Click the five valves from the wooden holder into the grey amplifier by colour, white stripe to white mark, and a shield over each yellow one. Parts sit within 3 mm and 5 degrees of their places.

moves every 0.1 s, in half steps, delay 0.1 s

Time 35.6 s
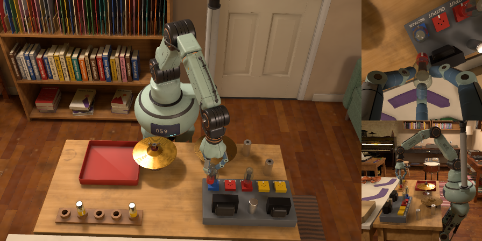C542 R535775489500600500564500423025t500481645i518511645m482511645e502678561

R581538556500452498500
R554568540500468498500
R527572521500484500500
R507552505500494500500
R500526502
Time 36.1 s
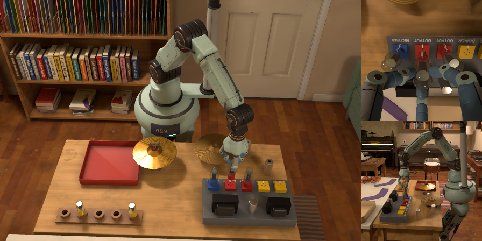C542 R551788500499600500586501449025t500481645i519511645m482511645e509681560

hold
R498500500
hold
hold
hold
R500502500500502498500
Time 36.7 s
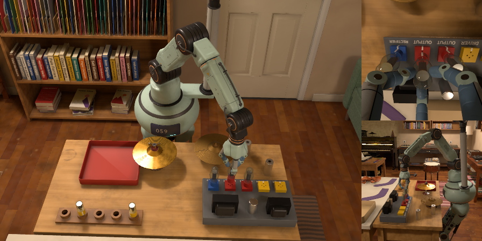C542 R551790500500600500586500449025t500481645i519511645m482511645e509682560

R500506500498504498500
R498510500498506498500
R498512500
R500512500
R500510500
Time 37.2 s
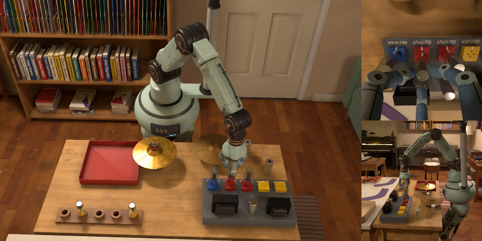C542 R551792500501600500584499446025t500481645i519511645m482511645e509682559

R500510500
R500512500
R500512500
R500514500
R500516500t500525485i466479473m534483475
